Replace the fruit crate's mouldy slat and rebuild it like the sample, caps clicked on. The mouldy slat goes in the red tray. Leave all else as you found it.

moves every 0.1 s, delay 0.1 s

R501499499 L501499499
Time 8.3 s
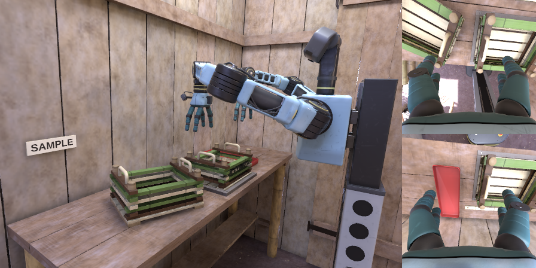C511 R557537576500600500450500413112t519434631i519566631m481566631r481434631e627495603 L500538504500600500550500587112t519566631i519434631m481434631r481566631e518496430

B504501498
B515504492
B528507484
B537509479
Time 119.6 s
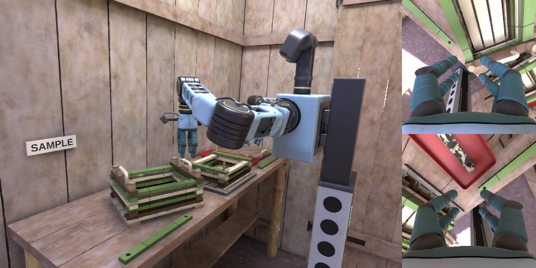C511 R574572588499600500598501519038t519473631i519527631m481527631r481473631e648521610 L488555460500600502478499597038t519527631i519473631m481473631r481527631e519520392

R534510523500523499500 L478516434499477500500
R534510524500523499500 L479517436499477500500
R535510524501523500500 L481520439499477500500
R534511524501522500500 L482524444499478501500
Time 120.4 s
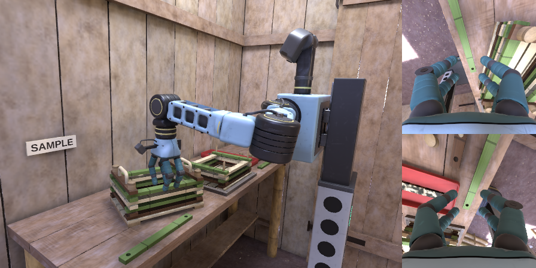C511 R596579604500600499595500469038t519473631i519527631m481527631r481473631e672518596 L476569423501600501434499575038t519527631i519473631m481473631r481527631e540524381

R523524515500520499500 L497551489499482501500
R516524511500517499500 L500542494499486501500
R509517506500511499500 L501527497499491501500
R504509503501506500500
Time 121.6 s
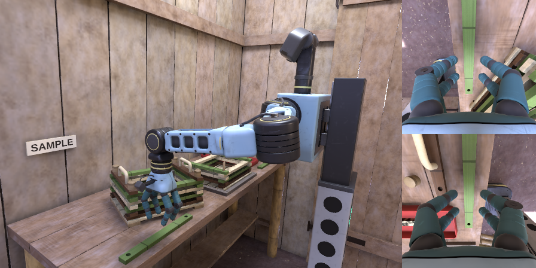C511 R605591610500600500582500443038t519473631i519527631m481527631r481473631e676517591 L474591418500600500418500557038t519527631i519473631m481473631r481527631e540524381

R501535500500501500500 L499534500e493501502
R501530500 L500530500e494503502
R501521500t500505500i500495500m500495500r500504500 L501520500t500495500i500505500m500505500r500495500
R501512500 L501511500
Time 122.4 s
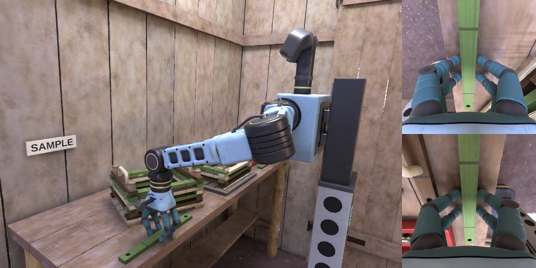C511 R605603611500600500582500442026t519479631i519521631m481522631r481478631e673518594 L474604418500600500417500556025t519520631i519479631m481479631r481521631e537525382

Rt500503500i500499500m500496500r500504500 Lt500501500i500500501m500502500r500495500
Rt500501500i500501500m500501500r500504500 Lt500497499i500505499m500505499r500496499
R500497499t500507498i500491497m500492498r500507498 L500494500t500491497i500514495m500514495r500487495
R500490499t500513495i500481493m500483493r500516494 L500483499t500485494i500523490m500523490r500479490
R495481497t500517493i500474488m500474489r500522490 L499466499t500484494i500524489m500524489r500477490
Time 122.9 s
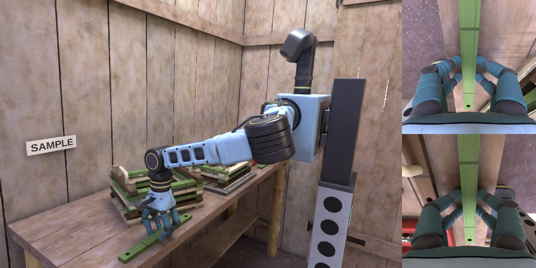C511 R605603610500600500582500442022t519482631i519520631m481520631r481481631e673518594 L474603418500600500417500556021t519518631i519481631m481481631r481518631e537525382

R489474493m500476489r500522490 L499450499t500485494
R481470488t500515494i500475489 L498438499e507501498
R473469484m500477490 L498432499e504503499
R466471480 L499432500
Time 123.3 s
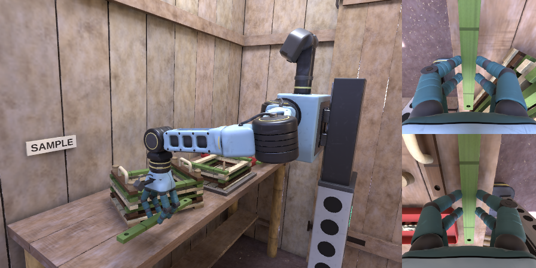C511 R601595608500600500582500442020t519482631i519519631m481518631r481482630e673518594 L473587418500600500417500556020t519518630i519482631m481481631r481518630e540524381

R463474478 L501436502
R461476477 L505443509
R460477477 L510451517
R460477476 L516460528
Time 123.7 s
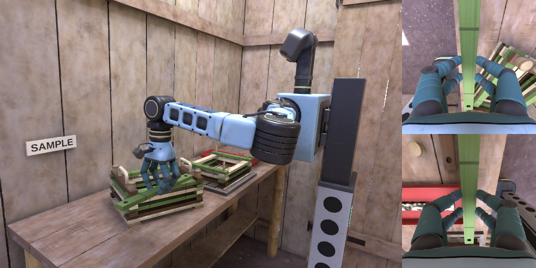C511 R587585600500600500582500442020t519482631i519519631m481518631r481482630e662520603 L474565420499600500417500556020t519518630i519482631m481481631r481518630e539524382

R460478476 L523471538
R460478476 L528482547e486500505
R460478476 L533490554e483500506
R460478476e450499516 L536496558
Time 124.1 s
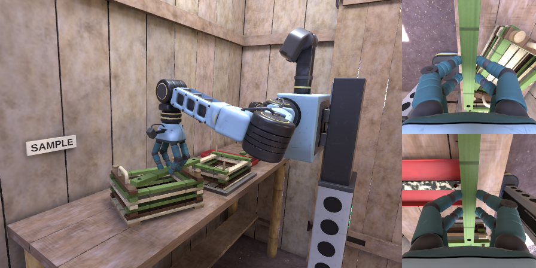C511 R575579593500600500582500442020t519482631i519519631m481518631r481482630e652522609 L480558431499600500417500556020t519518630i519482631m481482631r481518630e536523383

R461478476e449496513 L537498560
R461477476 L538499561
R461477476 L539500562
R460478476 L539500562
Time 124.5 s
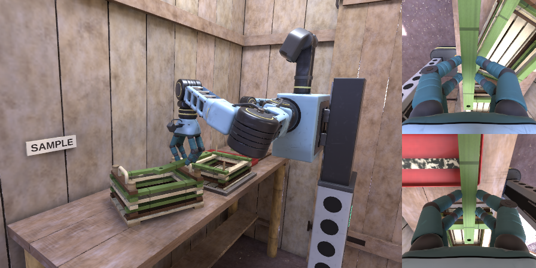C511 R562572585500600500582500442020t519482631i519519631m481518631r481482630e635521613 L491557451499600499417500556020t519518630i519482631m481482631r481518630e529522386

R459479476 L539500561
R459481475500499500500 L540500561
R459482475 L540500560
R458485474 L541500560e453485554
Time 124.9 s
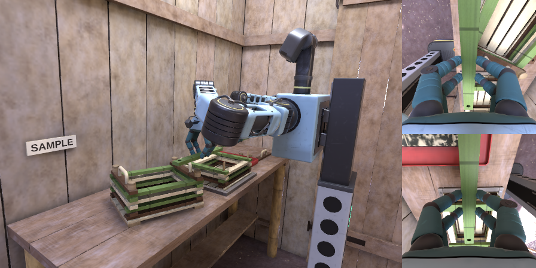C511 R548565577501600500582499442020t519482631i519519631m481518631r481482630e617520613 L503557471499600499417500556020t519518630i519482631m481482631r481518630e514518395

R457488474 L542501560e456483561
R457491474 L543501559e461483568
R457494474 L544503559e467482573
R457497474 L544504558
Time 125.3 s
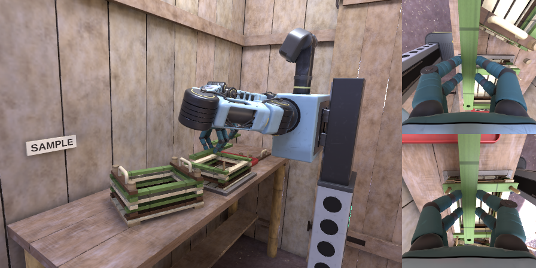C511 R534562569501600500582499443020t519482631i519519631m481518631r481482630e600518609 L516557490499600499417500556020t519518630i519482631m481482631r481518630e499513414

R457499474 L545505558
R457502474 L545506557
R457504474 L546507557
R461508476 L544510554
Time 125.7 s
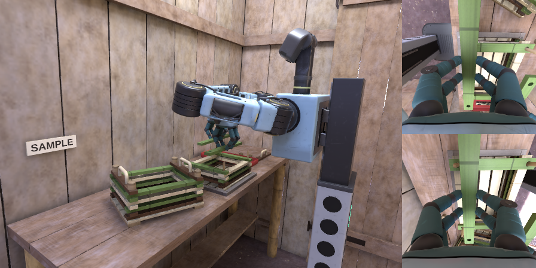C511 R519562560501600500582499443020t519482631i519519631m481518631r481482630e585517601 L529559509499600499417500556020t519518630i519482631m481482631r481518630e492508440

R466513480 L541515550
R475517485500500502500 L534520541
R484518490 L525525528502501500500
R492516495 L515522516
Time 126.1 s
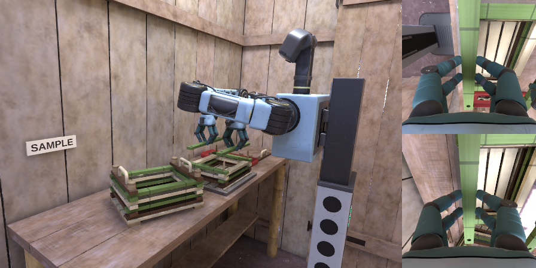C511 R508566554501600500582499443020t519482631i519519631m481518631r481482630e574518591 L542565526500600499418500557020t519518630i519482631m481482631r481518630e494508467

L508515507
R499504499
hold
hold
